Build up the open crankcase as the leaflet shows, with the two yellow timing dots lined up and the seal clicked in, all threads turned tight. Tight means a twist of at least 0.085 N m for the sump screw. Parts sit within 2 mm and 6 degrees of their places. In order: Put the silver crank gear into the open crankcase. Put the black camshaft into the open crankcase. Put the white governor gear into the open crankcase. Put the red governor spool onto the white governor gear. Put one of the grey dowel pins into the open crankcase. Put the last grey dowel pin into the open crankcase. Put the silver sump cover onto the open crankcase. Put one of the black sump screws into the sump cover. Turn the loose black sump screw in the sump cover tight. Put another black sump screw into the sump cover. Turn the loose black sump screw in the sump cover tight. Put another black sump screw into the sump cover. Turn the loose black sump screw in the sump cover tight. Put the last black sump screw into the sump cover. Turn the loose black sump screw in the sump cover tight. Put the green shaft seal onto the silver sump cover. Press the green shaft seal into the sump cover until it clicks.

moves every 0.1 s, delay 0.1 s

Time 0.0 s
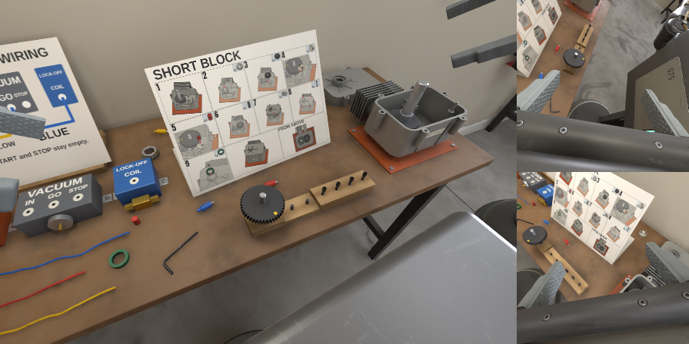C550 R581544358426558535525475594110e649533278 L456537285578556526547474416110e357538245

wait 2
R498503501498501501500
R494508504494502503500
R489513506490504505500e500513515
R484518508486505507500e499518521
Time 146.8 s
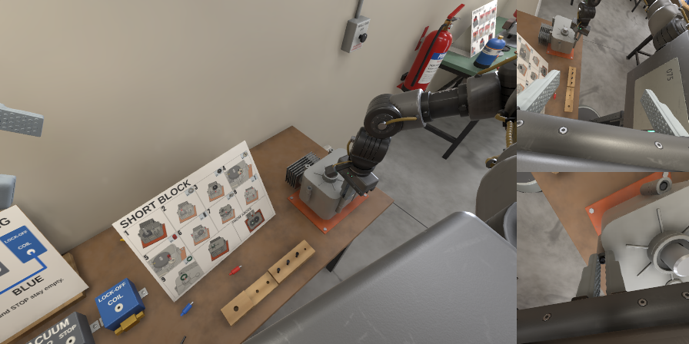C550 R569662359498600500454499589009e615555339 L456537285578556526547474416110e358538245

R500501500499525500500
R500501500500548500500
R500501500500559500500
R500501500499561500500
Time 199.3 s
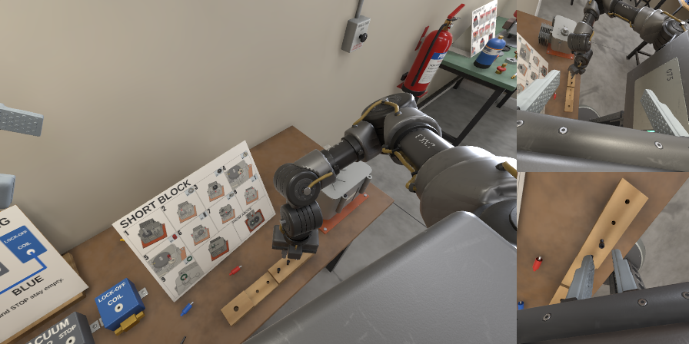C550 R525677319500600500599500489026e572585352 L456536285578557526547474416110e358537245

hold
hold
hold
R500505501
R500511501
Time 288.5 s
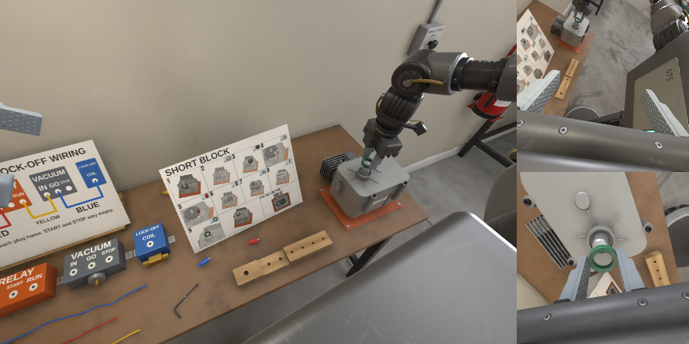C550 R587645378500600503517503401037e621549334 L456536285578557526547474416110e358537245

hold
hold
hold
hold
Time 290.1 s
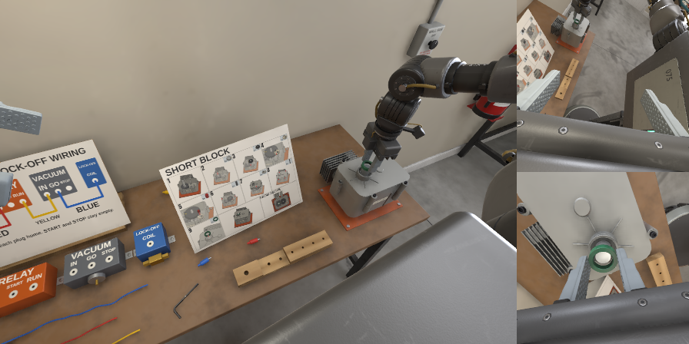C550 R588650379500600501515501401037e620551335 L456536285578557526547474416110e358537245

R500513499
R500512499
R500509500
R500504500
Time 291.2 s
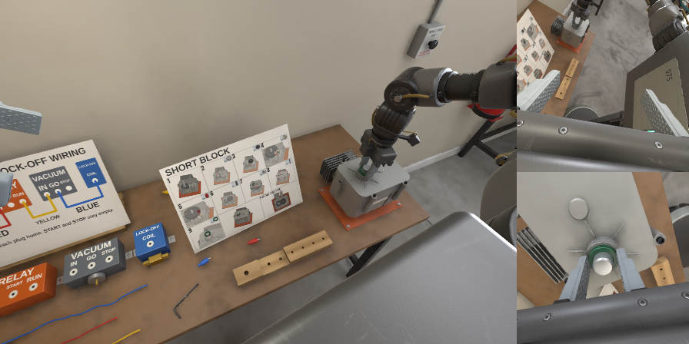C550 R588656379500600501515501401037e618553337 L456536285578557526547474416110e358537245

R500500499499500500508
R500499500500500500500
hold
R500497500
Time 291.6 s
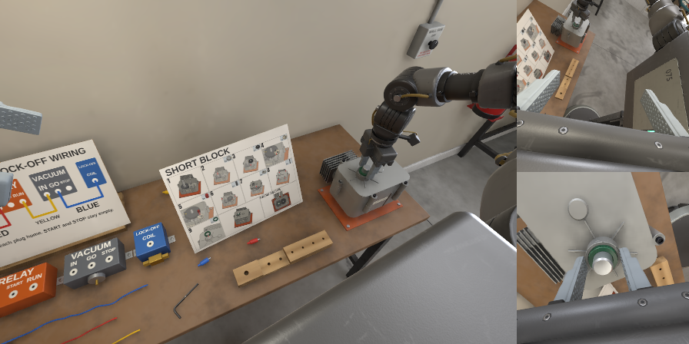C550 R588655379500600500515500401045e618553337 L456536285578557526547474416110e358537245

R500493500
R500492500
R500495499
hold
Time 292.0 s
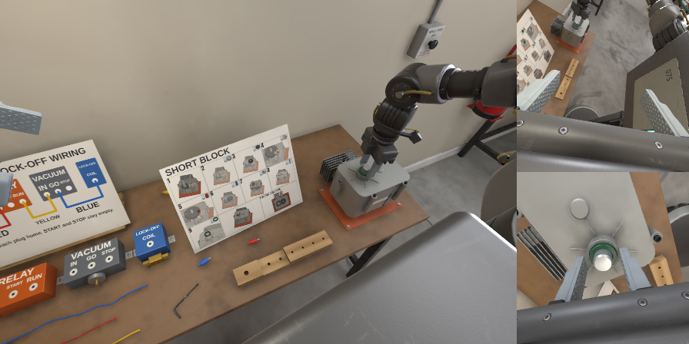C550 R588653379500600500515500401045e619552336 L456536285578557526547474416110e358537245

R500500500
R500500500500500500484
R500500500
hold
hold
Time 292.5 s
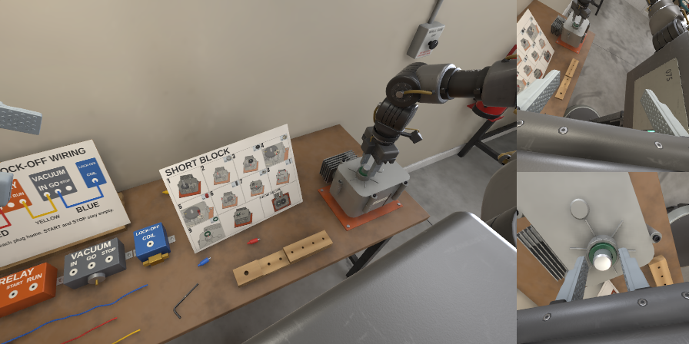C550 R589653379500600500515500401035e619552336 L456536285578557526547474416110e358537245

hold
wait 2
R500503500
R500507500
R500510500
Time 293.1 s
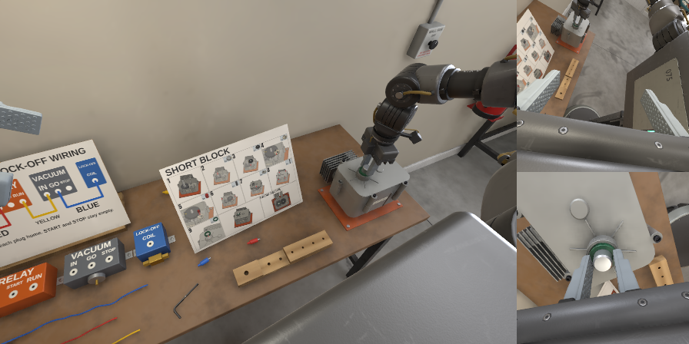C550 R589654379500600500515500401029e619553336 L456536285578557526547474416110e358537245

R500511500
R500514500
R500516500
R500517500
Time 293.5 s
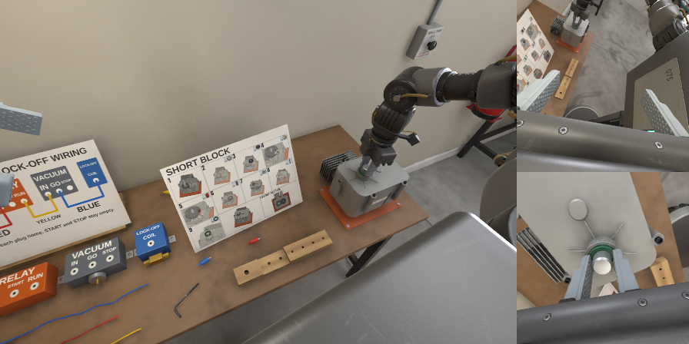C550 R589655381500600501515501401028e618554339 L456536285578556526547474416110e358537247

hold
hold
R500510500
R500503500
R500499500
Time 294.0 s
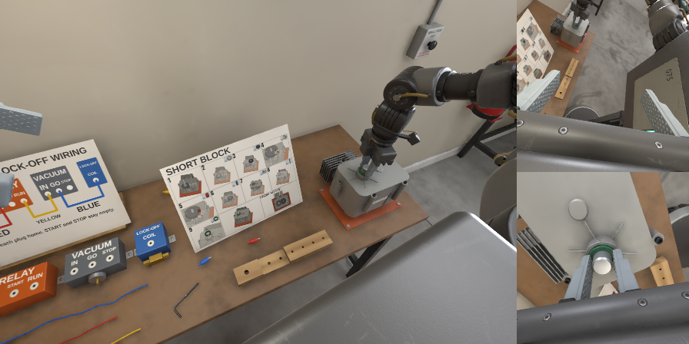C550 R589655380501600500515500401029e618553338 L456536285578556526547474416110e358537246

R500496500500500501517
hold
R500497499
hold
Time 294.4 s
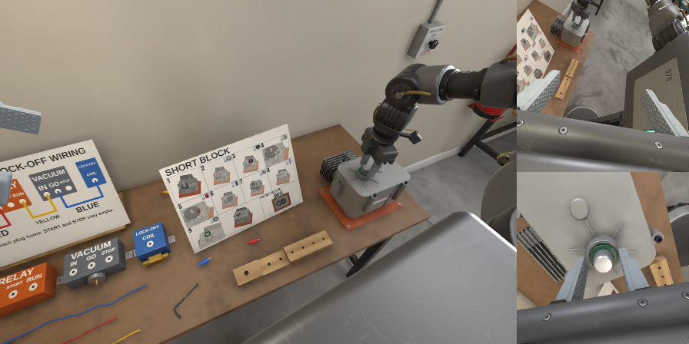C550 R589654379500600500515500401046e619553336 L456536285578557526547474416110e358537245

hold
R500504500
R500507500
hold
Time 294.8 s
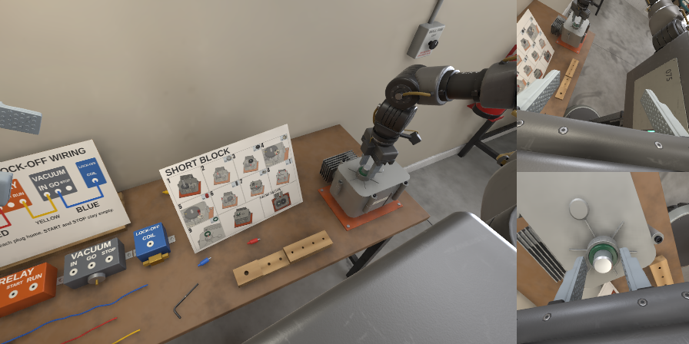C550 R588655379500600500515500401046e619553336 L456536285578557526547474416110e358537245

hold
hold
R500500500501500500460
R500500500500500500460
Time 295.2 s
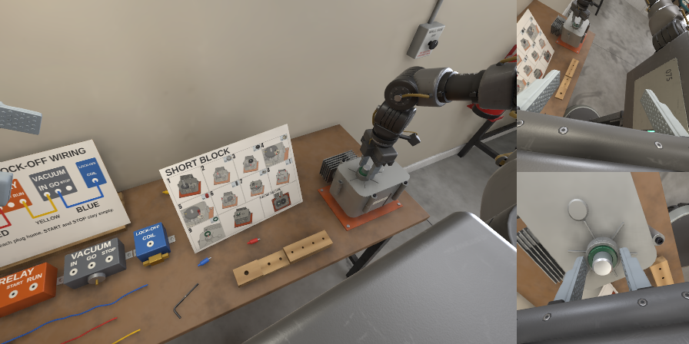C550 R589655379500600500515500401046e618554337 L456536285578556526547474416110e358537246

R500500500500500500460
R500500499500500500490
R500500499500500500490
R500498500500500500490
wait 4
R500498500500500500510
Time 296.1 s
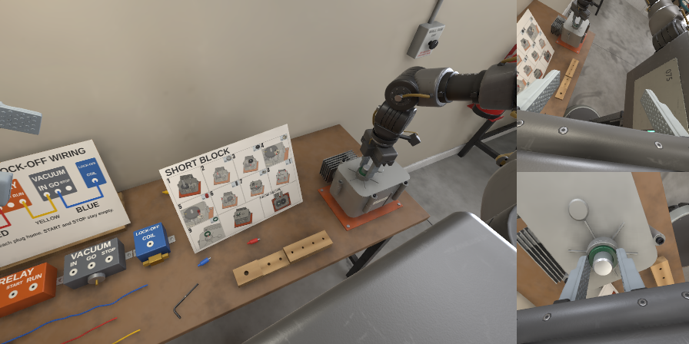C550 R588655379499600500515500401037e619554336 L456536285578557526547474416110e358537245

R500498500500500500508
hold
R500499499
R500496499
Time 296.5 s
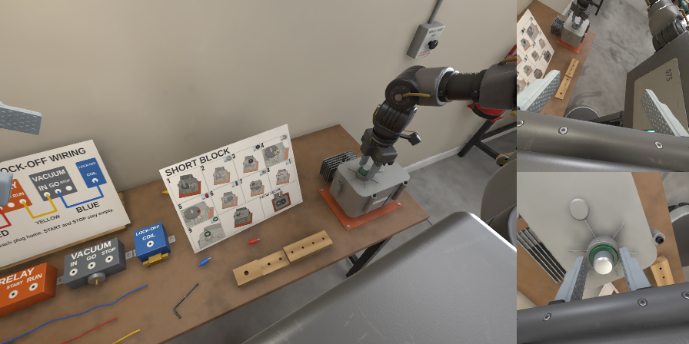C550 R589655379499600500515501401045e619554336 L456536285578557526547474416110e358537245

R500489499e502491499
R500475499503500499535e508489492
R499460498508500497500e517488484
R499451494513500496500
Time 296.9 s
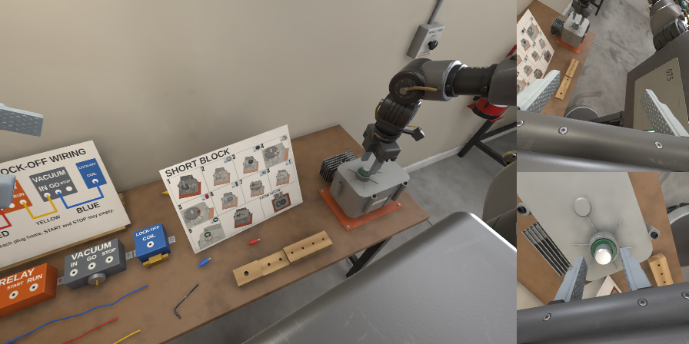C550 R589648379501600504515504401053e620551334 L456537285578557526547474416110e358537245

R498450489516500495500
R498458488515500496500
R498472490508500498500
R498485494503500499500
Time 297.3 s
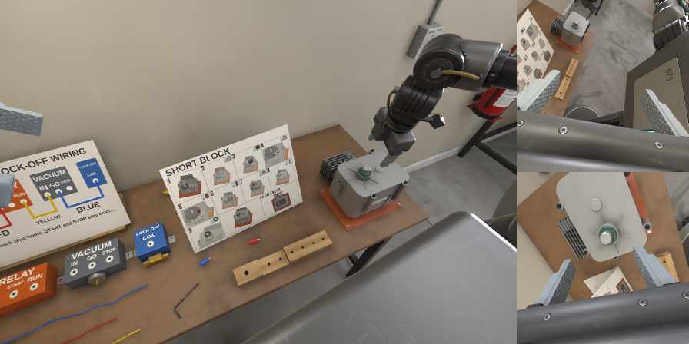C550 R588628375506597525516524404080e630548325 L456536285578556526547474416110e358537246

hold
hold
hold
hold
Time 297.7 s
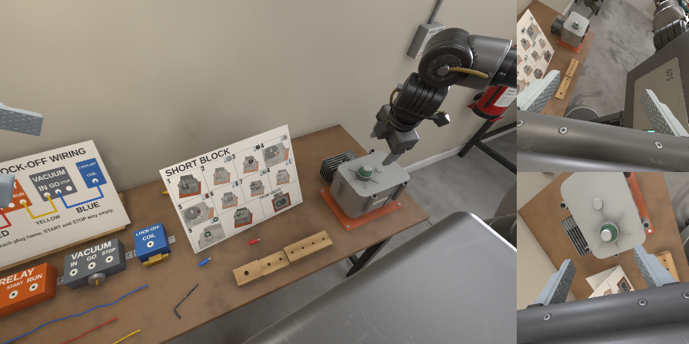C550 R587626374507596526516525404080e631548323 L456536285578557526547474416110e358537245

hold
hold
hold
hold
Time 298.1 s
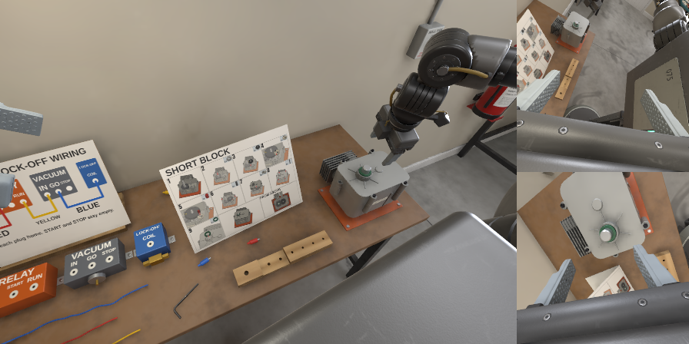C550 R587626374507596526516524404080e631548324 L456536285578557526547474416110e358537246

hold
hold
hold
hold
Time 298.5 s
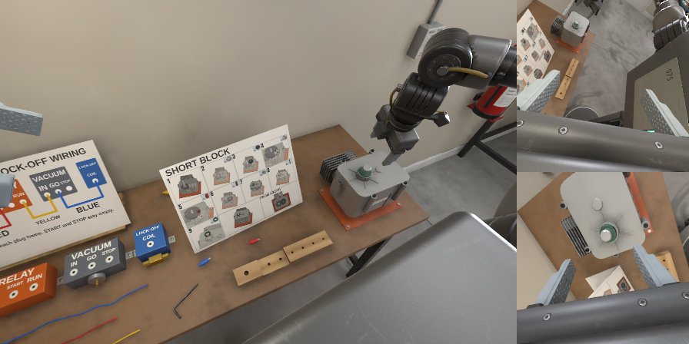C550 R587626374507596526516524404080e631548324 L456536285578557526547474416110e358537245

hold
hold
hold
hold
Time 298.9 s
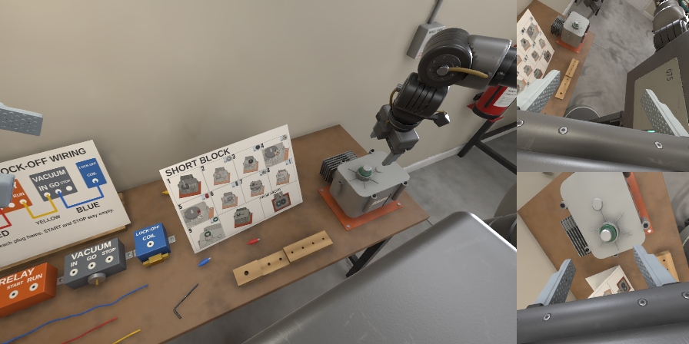C550 R587626374507596526516524404080e631548324 L456536285578557526547474416110e358537245

done
